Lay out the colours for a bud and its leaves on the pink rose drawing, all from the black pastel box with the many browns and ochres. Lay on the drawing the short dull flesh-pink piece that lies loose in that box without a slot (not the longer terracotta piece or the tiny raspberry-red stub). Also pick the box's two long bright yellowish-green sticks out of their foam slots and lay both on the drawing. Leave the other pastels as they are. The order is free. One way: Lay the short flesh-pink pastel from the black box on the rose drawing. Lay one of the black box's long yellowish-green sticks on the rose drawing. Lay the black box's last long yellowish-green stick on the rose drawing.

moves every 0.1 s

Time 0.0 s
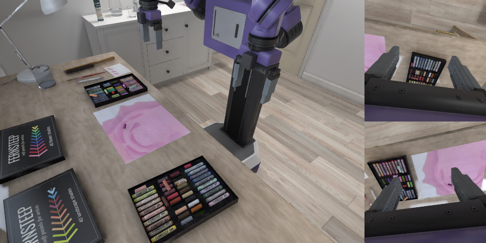C539 R472579468500600500558500418094e473520552 L551582381500600500557500418094e567500459

hold
R500502500 L500502500
R500508500e500508500 L500508500e500508500
R500517500e500517500 L500517500e500517500
R500527500e499526500 L500527500e500526500
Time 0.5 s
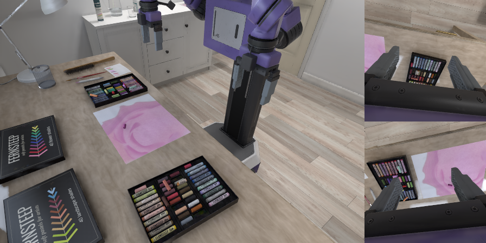C539 R472581468500600500558500418094e473522552 L551584381500600500557500418094e567501459

R500535500e498532500 L500535500e499530499
R500535500e499532500 L500535500e499531499
R500534500e499532500 L500534500e499531499
R500531500e500530500 L500531500e500530500
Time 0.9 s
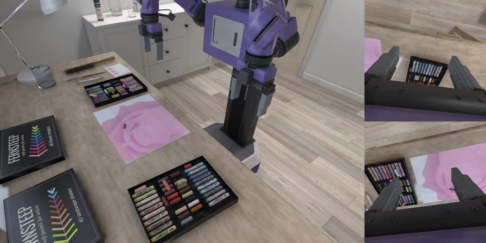C539 R472591468500600500558500418094e473531552 L551594381500600500557500418094e567510459

R500530500e500530500 L500530500e500530500
R500529500e500530500 L500529500e500530500
R500528500e501529500 L500528500e501530501
R500523500e502528500 L500523500e502530502
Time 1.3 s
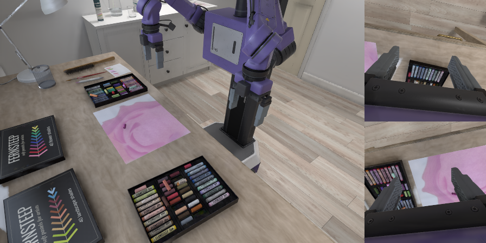C539 R472600468500600500558500418094e473540552 L551603381500600500557500418094e567519459

R500515500 L500516500e502522502
hold
hold
hold
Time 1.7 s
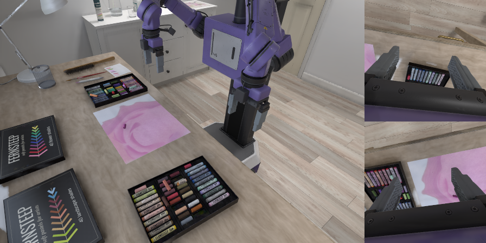C539 R471603468500600500558500418094e473545552 L551607381500600500557500418094e567525459

hold
L490502495500500502460
L479504490499500504460
L465507482498500507460
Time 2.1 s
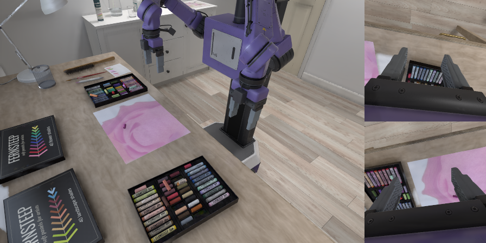C539 R472603468500600500558500418094e473545552 L548607380498600500557501418054e567525458

R500501500 L454509476497500511460
L443511470495500515461e492509472
L435512466494500519500e492511468
L430513464493500523500e493513466
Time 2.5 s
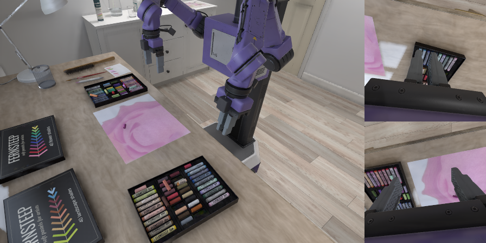C539 R472604468500600500558500418094e473545552 L534610372486599496557505418015e565527450

L428514463493500525500e496514463
L427515462493499526500e497516461
L427515462492499527500e498519460
L428516462492499526500e497523458
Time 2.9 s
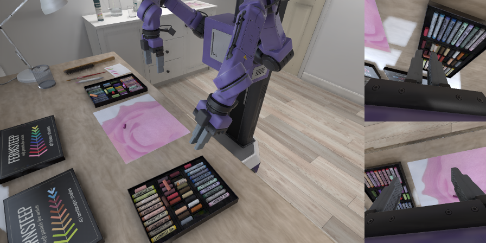C539 R472604468500600500558500418094e473545552 L510615360459591489554514417015e564532439

L430517463492499525500e496528458
L435518465493499522500e494532459
L441519468494499520500e492535462
L450520472495500516500
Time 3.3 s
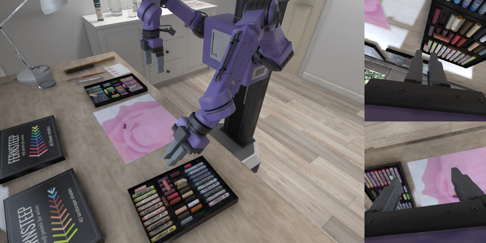C539 R472604468500600500558500418094e473545552 L491621349440579483551520416015e562541426

L458521477496500512500
L469522483
L478521489
L487516494
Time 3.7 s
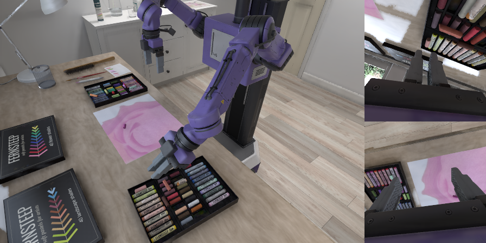C539 R471604468500600500558500418094e473545552 L481627344435573481549522416015e559551419

hold
L498504499500500501500
hold
hold
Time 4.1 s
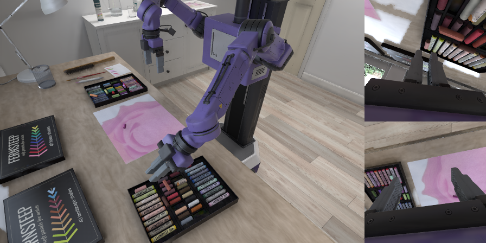C539 R472604468500600500558500418094e473545552 L480629344434573481549522416015e558553418

hold
L492502495
L485504490
L478508486
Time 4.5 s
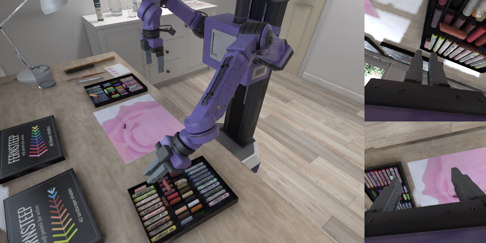C539 R472604468500600500558500418094e473545552 L478629342434573481549523416015e557555417

L475512485500499500500
L478515488
L483516493499499501500
L490515497
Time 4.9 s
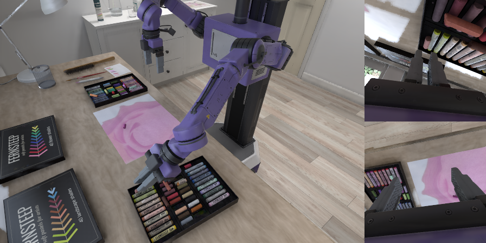C539 R471604468500600500558500418094e473545552 L471634339434573480550523416015e553566415

L494514500
L497512500
L499510501
L500507500
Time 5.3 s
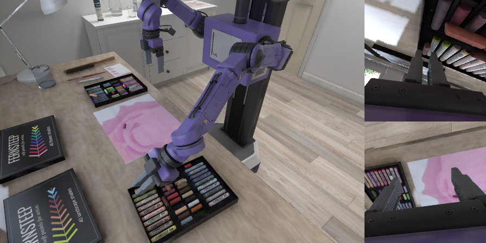C539 R471604468500600500558500418094e473545552 L470637339434572480550522416015e553569414

hold
hold
hold
L500503500499500498496
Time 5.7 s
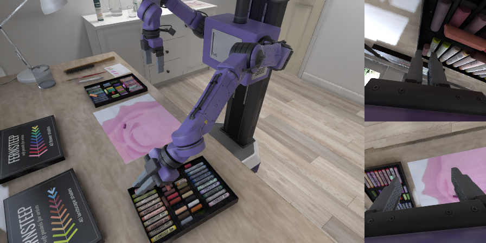C539 R472604468500600500558500418094e473545552 L470638339433572480550522416015e553569414

L500504500497500497500
L500504500492500495500
L500504501488500493500
L500504501486500491500
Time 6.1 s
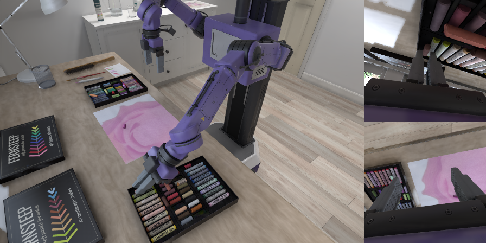C539 R472604468500600500558500418094e473545552 L470638339436573475550516415012e551568416

L500503501486500491500
L500503501489500493500
hold
L500503500497500497500
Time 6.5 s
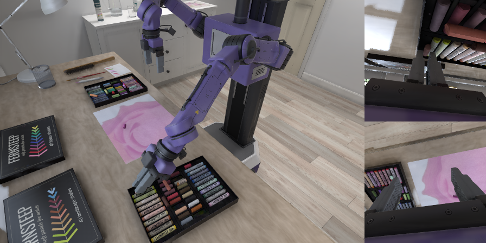C539 R472604468500600500558500418094e473545552 L470638339441573466551501414011e548565420

L501503500499500498503
L501503499500500499503
L500503500500500499495
hold
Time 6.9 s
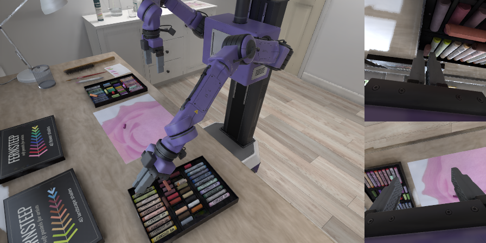C539 R472604468500600500558500418094e473545552 L470638339442574465551500414010e548565421

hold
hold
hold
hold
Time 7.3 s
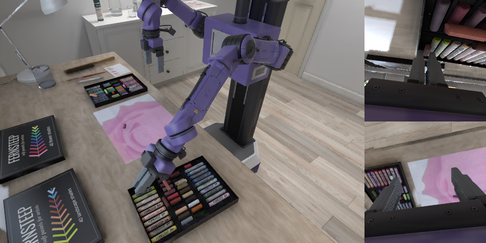C539 R472604468500600500558500418094e473545552 L470638339442574465551499414010e548565421

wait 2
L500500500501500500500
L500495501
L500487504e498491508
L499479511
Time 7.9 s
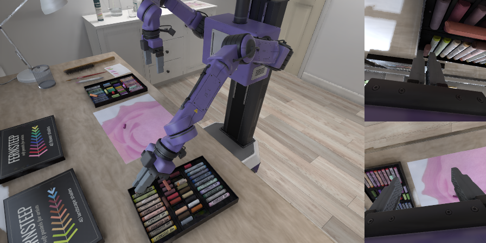C539 R471604467500600500558500418094e473545552 L470636339442574466551500414010e548565421

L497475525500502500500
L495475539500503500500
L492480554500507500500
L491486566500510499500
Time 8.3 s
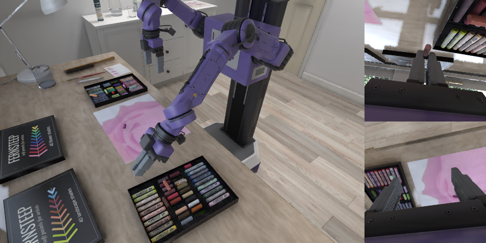C539 R471604468500600500558500418094e473545552 L469630348441574467549500413010e547556428

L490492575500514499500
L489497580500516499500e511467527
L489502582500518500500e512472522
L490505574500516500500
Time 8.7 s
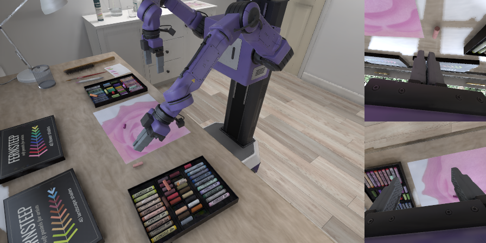C539 R472604468500600500558500418094e473545552 L465628371437574476536500407007e550545436

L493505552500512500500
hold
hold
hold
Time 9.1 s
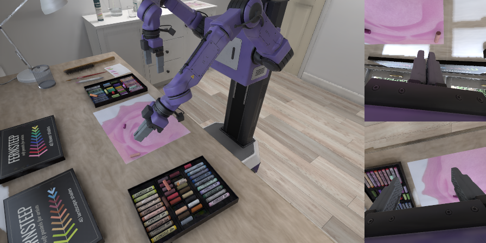C539 R472604468500600500558500418094e473545552 L463629383435574482526499403007e552542439

hold
L500499499500500500517
L497497495500498500500
L493496489500496500500
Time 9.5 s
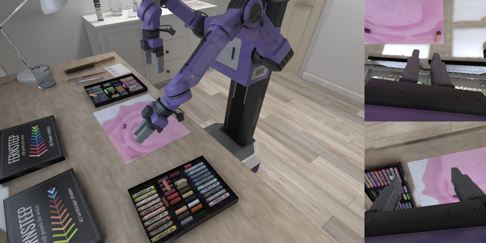C539 R472604468500600500558500418094e473545552 L463629383435574482527499404024e552542439

L489504484500494500500
L487513481500491500500
L489523482500491500500
L491526486500492500500
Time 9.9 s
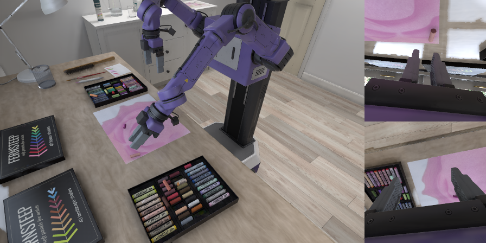C539 R471604468500600500558500418094e473545552 L460632378437574477534500406024e548547439

L495525491
L498521495500497500500
L500518498
L500514499
